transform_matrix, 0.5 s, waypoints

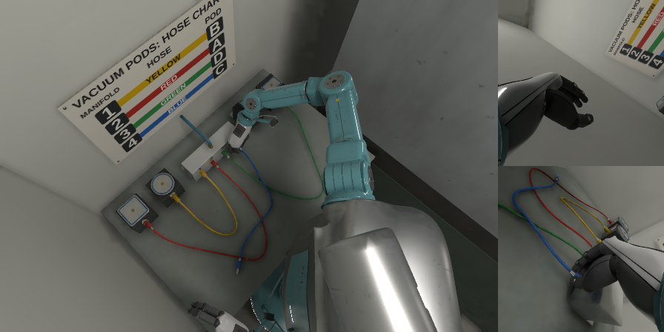R 304 -504 51, 2 -6 -100, 61 80 -3, 9, tips 16 33 124, 24 56 126, 7 58 126. L 373 55 270, 89 -25 -39, -31 32 -89, 25, tips 15 -26 124, 24 -67 126, 6 -67 125. Base. Camera 251 -6 1181, 1 -35 -94, -100 -4 1
right matrix: -0.796 0.605 0.022 0.304 0.603 0.795 -0.060 -0.504 -0.054 -0.034 -0.998 0.051; gripper: 0.009; thumb: 0.016 0.033 0.124; index: 0.024 0.056 0.126; middle: 0.007 0.058 0.126
left matrix: -0.348 -0.307 0.886 0.373 -0.913 0.324 -0.246 0.055 -0.212 -0.895 -0.393 0.270; gripper: 0.025; thumb: 0.015 -0.026 0.124; index: 0.024 -0.067 0.126; middle: 0.006 -0.067 0.125
base: 0.000 0.000 0.000

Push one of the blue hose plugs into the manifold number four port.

right matrix: -0.822 0.569 0.024 0.308 0.567 0.822 -0.063 -0.510 -0.055 -0.038 -0.998 0.054; gripper: 0.000; thumb: 0.019 0.063 0.111; index: 0.021 0.041 0.119; middle: 0.005 0.042 0.118
left matrix: -0.348 -0.307 0.886 0.373 -0.913 0.325 -0.246 0.054 -0.212 -0.895 -0.393 0.270; gripper: 0.026; thumb: 0.015 -0.027 0.124; middle: 0.006 -0.068 0.126
